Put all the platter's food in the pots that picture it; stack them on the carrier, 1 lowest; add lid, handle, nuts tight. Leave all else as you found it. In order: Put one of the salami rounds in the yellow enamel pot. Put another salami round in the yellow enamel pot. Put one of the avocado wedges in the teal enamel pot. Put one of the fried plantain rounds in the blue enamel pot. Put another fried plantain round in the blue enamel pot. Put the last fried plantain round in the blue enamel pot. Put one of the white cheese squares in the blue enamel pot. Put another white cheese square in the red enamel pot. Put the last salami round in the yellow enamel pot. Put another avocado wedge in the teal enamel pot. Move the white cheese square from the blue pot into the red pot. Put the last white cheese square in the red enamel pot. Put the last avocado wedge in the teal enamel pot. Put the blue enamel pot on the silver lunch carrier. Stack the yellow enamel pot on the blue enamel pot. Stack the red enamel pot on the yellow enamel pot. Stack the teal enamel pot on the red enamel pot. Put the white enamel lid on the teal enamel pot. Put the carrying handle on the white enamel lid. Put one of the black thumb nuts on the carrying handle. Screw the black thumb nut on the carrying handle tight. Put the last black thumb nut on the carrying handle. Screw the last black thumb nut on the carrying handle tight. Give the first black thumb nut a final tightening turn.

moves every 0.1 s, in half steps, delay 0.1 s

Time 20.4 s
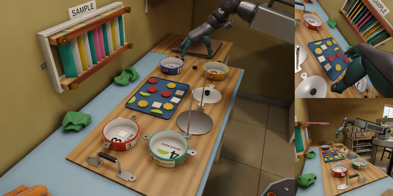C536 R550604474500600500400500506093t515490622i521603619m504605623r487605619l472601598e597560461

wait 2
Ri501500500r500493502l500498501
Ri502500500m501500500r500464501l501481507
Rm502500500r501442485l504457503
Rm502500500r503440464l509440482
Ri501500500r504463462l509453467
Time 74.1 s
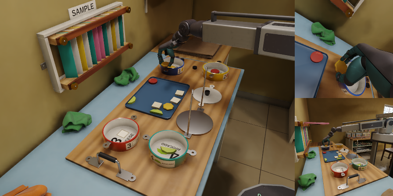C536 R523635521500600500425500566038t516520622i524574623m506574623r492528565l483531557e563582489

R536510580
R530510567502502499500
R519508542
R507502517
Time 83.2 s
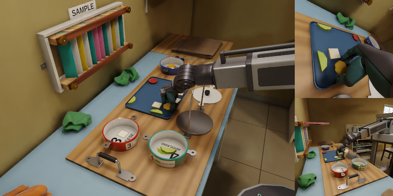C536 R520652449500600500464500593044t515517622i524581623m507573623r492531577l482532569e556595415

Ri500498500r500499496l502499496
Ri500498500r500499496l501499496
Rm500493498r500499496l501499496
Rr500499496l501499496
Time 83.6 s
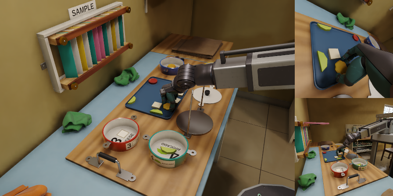C536 R520652449500600500464500593042t516519622i523578623m506572623r492530572l483531563e556595415

R498500501m500492498r500499496l501500496
R500476506r500499496
R500450518t500508498r500499496l500500498
R504440547500498500500i500499499r500499496l500500498
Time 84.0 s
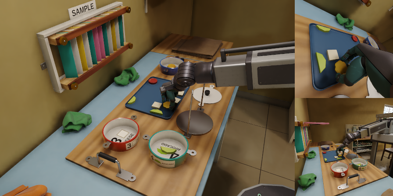C536 R520648450500600500464500593041t516519622i523578623m506572623r492529569l484531559e556593416

R508444578500496500500
R511452597500496500500t499507499m500493498r500500497l500501499
R512460601l500501500
R512470604500496500500t499508499i500500501r500501498
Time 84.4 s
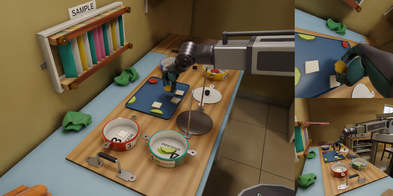C536 R523636469500600499462501592040t515519622i523577622m506572623r492528565l483531557e558582433

R512482607t499510498i500499500m500491498r500501498
R511492610501496502500i500498500
R511498610
R513502609503498500500
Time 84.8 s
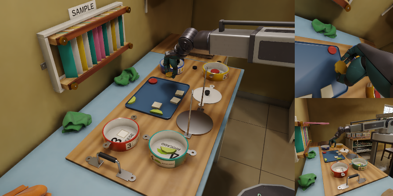C536 R526633493500600499459501591039t515519622i523576623m506572624r492529564l483531557e560580454

R513504609502496499500
R513506609
R513508609501496502500
R513510609
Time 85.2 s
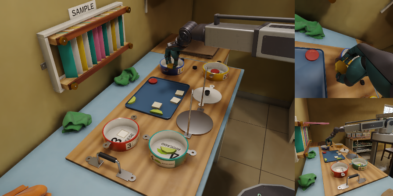C536 R529634517500600499456501590039t515519622i523575623m506572624r492529564l483531557e561581476

R512512607502498499500
R510512590502498499500
R507510568501498502500
R503504537501498502500
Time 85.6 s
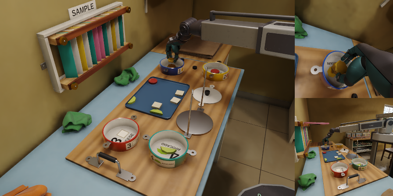C536 R531637537500600499455501589039t515519622i523575623m506572624r492529564l483531557e562584494

Rt500507499i500501500
Rt500504499i500502500m500493498l501500502
Ri500503500r499501502l501500504
Rr499501503l500500505
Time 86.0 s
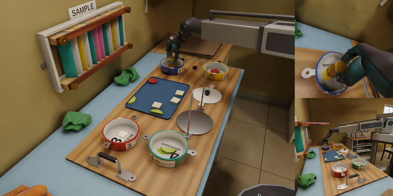C536 R531637538500600500454500589041t515518622i523577623m506571623r492529565l483531558e563584496

Rr499501503l500500505
hold
R497500497t500508499i500499500
Rt500509499m500493498r500500498l501500501
Rt500510499i500498500r500499497l501500499
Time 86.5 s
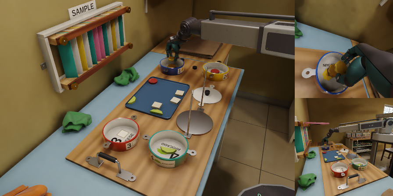C536 R531637538500600500454500589041t515518622i523578623m506571623r491530570l483531561e563584496

Rm500492498r500499496l501500498
Rt500509499r500500496
R499508498t500505499i500501500m500493498r500500498l501500501
R499524498r500501500l500500503
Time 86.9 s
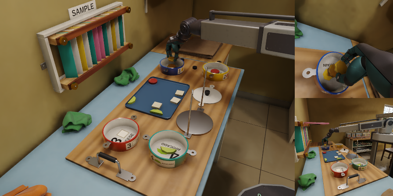C536 R531637538500600500454500589040t515519622i523576623m507572624r492529567l483531559e563584496

R497532500r500500501
R497530500r500500501l500500503
R499524498
R500520500
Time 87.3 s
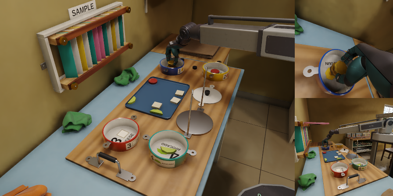C536 R531644538500600500454500589041t515518622i523577623m507571623r492529569l483531562e562590496

R500514500t500503499m500497499
R499506498t500501500m500499500l500500499
Rt500499500i500501500m500501500
Rm500501500
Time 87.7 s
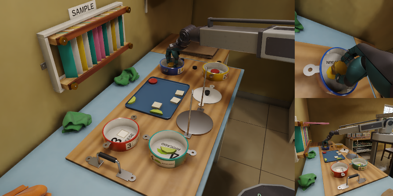C536 R531646538500600500454500589043t515517622i523577623m507572623r492529569l482531561e562591496

Rt500499500i500502500m500501500
Rt500499500i500502500m500501500
Rt500498500i500502500m500502500
Ri500501500
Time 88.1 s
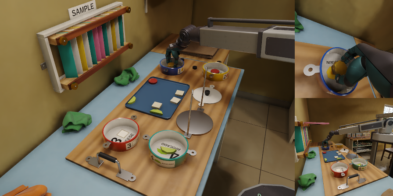C536 R531646538500600500454500589046t515515622i523580623m507574624r492529569l482531561e562591496

Rt500499500i500499500m500503500r500500503l500500502
Rt500501500m500505499r500500504
Rr500500505l501500505
Rr499502506l500502507
Rt500501500l500502507
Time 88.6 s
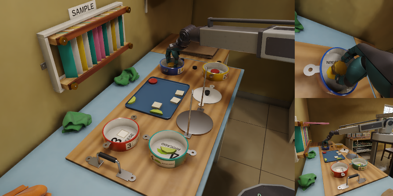C536 R531646538500600500454500589049t515515622i523579623m507579623r492529574l483531565e562591496

hold
hold
hold
R499474493500502500500i501501500
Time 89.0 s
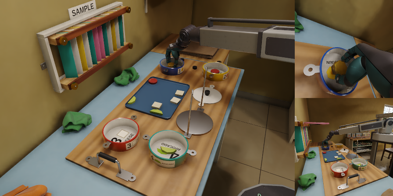C536 R531646538500600500454500589048t515516622i523579623m507580623r491532578l482532569e562591496

R497450479500508500500
R496452445502518499500
R496468410502530499500
R496482392500536500500
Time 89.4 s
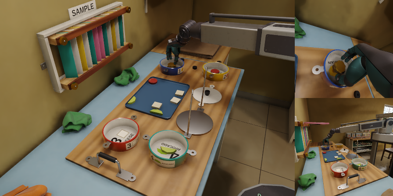C536 R531638530500600500463500593049t515516622i524580623m507580623r491532578l482532570e561585489

R496488389499536498500
R494494391499536498500
R494498391499536498500
R496502389499536498500
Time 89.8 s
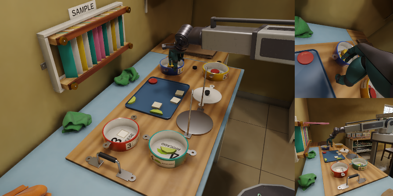C536 R530635503500600500493500600049t515516622i524580623m507580623r491532578l482532570e555582460

R496504389499536498500
R494510391499536498500
R495514392499536498500
R495520392499536498500
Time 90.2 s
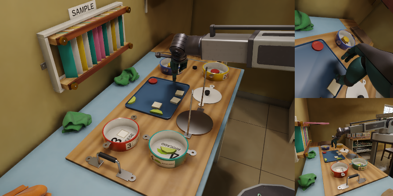C536 R530637483500600500517500599049t515516622i524580623m507580623r491532578l482532570e551582444

R495524395499536498500
R494524412499530498500
R494522433499524498500
R497514463497514500500
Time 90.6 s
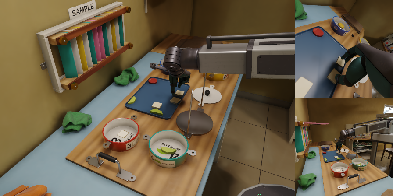C536 R529641461500600501542499591049t515516622i524580623m507580623r491532578l482532570e544587424

hold
hold
hold
hold
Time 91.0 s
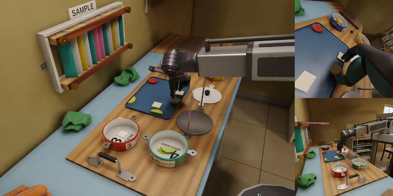C536 R529642459500600500543500590049t515516622i524580623m507580623r491532578l482532570e543587423

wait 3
R500502500500494500500t500496500i500503500m500503500
R502502499500486500500
R502500499500480500500
R503500497500478500500
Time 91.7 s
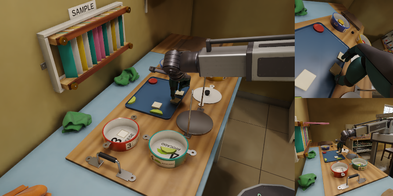C536 R530642459500600500537500593054t515513622i524582623m507582623r491532578l482532570e546587422

R503500497500480500500
R502500499500486500500
R500502500500492500500
hold
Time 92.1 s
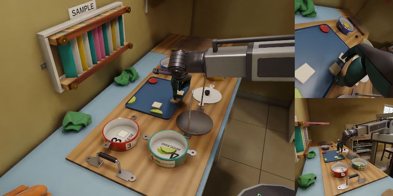C536 R530642459500600500526500597055t515512622i524582623m507582623r491532578l482532570e549587421

hold
hold
R497520500
R497538500
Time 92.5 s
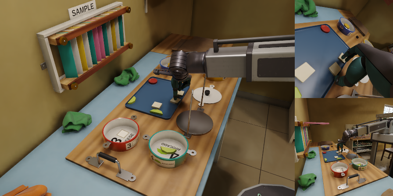C536 R530644459500600500524500597055t515512622i524582623m507582623r491532578l482532570e549589421

R500538500
R500528500
R498522501
R498518501
